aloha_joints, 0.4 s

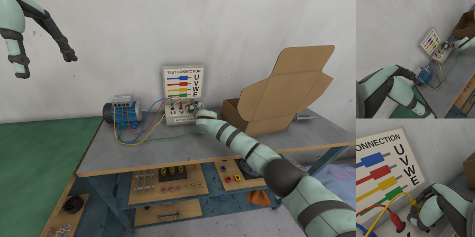R joints 81 23 -49 51 14 -37 149, 817 -28 73, 62 71 -33, 76 -66 0, 0, tips 16 31 89, 16 48 92, 6 38 53. L joints 140 85 -71 107 145 -123 98, 443 227 379, 0 0 -100, -100 0 0, 81, tips 13 10 103, 18 -89 104, 3 -90 105. Torso joints 158. Base. Camera 213 4 434, 80 3 -60, 3 -100 -1
[2.441, 1.477, -1.243, 1.859, 2.534, -2.150, 1.705, 1.00, 0.013, 0.010, 0.103, 0.018, -0.089, 0.104, 0.003, -0.090, 0.105, 1.409, 0.399, -0.862, 0.893, 0.238, -0.653, 2.596, 0.00, 0.016, 0.031, 0.089, 0.016, 0.048, 0.092, 0.006, 0.038, 0.053, 0.158, 0.000, 0.000, 0.000]

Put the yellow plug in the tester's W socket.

[2.439, 1.472, -1.243, 1.850, 2.532, -2.150, 1.701, 1.00, 0.013, 0.010, 0.103, 0.018, -0.089, 0.104, 0.003, -0.090, 0.105, 1.405, 0.386, -0.863, 0.868, 0.221, -0.636, 2.600, 0.00, 0.019, 0.056, 0.071, 0.022, 0.023, 0.069, 0.006, 0.037, 0.054, 0.157, 0.000, 0.000, 0.000]
